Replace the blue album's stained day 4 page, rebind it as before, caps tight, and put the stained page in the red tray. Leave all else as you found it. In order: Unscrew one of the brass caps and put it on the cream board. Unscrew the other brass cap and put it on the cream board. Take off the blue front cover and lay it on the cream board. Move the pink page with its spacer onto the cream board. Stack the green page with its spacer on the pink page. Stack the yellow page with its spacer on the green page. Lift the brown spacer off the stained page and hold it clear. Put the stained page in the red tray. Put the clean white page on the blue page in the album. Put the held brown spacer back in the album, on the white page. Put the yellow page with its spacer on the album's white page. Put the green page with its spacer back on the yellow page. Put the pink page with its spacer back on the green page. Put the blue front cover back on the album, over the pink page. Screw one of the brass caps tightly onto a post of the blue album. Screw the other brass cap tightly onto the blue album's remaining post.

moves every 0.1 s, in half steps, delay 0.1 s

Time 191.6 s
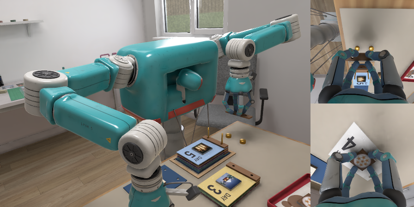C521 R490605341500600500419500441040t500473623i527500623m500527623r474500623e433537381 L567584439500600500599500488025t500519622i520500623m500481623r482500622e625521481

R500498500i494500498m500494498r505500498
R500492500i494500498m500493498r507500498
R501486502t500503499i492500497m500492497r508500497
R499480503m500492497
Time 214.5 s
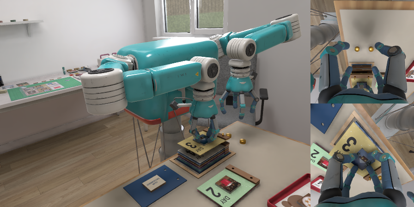C521 R531592410500600499579501561034t500477622i525500623m500524622r475500623e469537375 L568584439500600500599500488079t500546624i546500623m500453623r453500623e625521482

R499514503
R499506503
hold
R498498501
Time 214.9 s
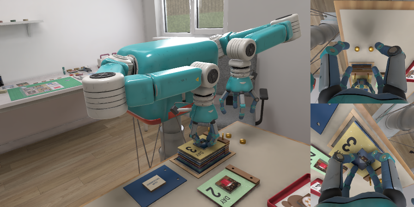C521 R531595410500600499579501561034t500477622i525500623m500524622r475500623e469539375 L568584439500600500599500488079t500546624i546500623m500453623r453500623e625521482

hold
Rt500504498
Rt500501499i494500498m500496498r505500498
Rt500494501i503500500m500504500r497500500
R500496500t500489502i509500501m500510501r491500501
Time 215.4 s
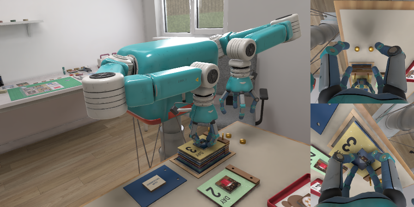C521 R531595410500600499579501561034t500477622i525500623m500524622r475500623e469539375 L568584439500600500599500488079t500546624i546500623m500453623r453500623e625521482

R500490500t500489502i511500501m500511502r489500501
R500478500i508500501m500508501r492500501
R501468497i504500500r496500500
R504458480
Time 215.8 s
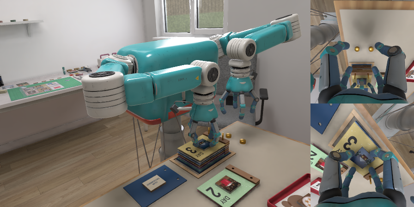C521 R531592410500600499579501561055t500466624i534500623m500534623r466500623e469537375 L568584439500600500599500488079t500546624i546500623m500453623r453500623e625521482

R507456463
R515478438500502500500
R520504417
R521520410
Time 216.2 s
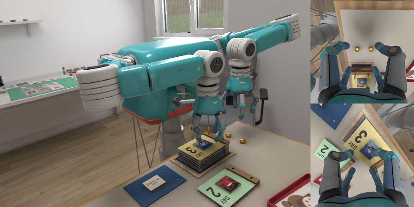C521 R533586401500600499579501561056t500466624i535500623m500535623r465500623e467534375 L568584439500600500599500488079t500546624i546500623m500453623r453500623e625521482

R521522410502500499500
R519530415
R517534425500502500500
R513528449e509510500
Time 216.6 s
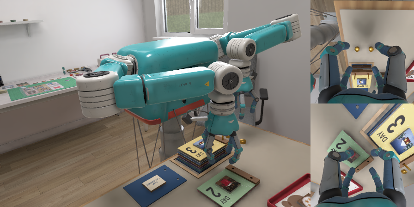C521 R538591381500600500579500561056t500466624i535500623m500535623r465500623e467539375 L568584439500600500599500488079t500546624i546500623m500453623r453500623e625521482

R508518470
R503508488
R499502498
hold
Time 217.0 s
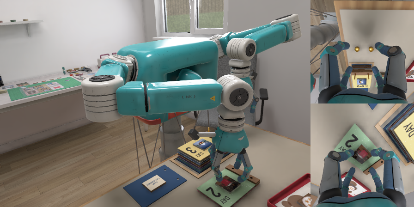C521 R540596373500600500580500560056t500466624i535500623m500535623r465500623e468541375 L568584439500600500599500488079t500546624i546500623m500453623r453500623e625521482

hold
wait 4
R499508503
R501520502
R500528500
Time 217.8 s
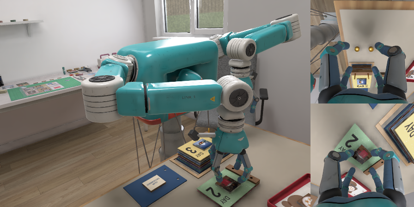C521 R540597373500600500580500560056t500466624i535500623m500535623r465500623e468541375 L568584439500600500599500488079t500546624i546500623m500453623r453500623e625521482

R500530500
R498524501
R498514501
hold
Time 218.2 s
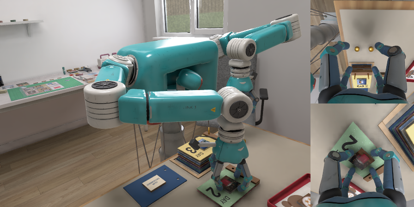C521 R540603373500600500580500560056t500466624i535500623m500535623r465500623e469545375 L568584439500600500599500488079t500546624i546500623m500453623r453500623e625521482

hold
hold
R498498501t500509500i491500500m500492500r509500500
R498494501t500513500i488500500m500488500r512500500
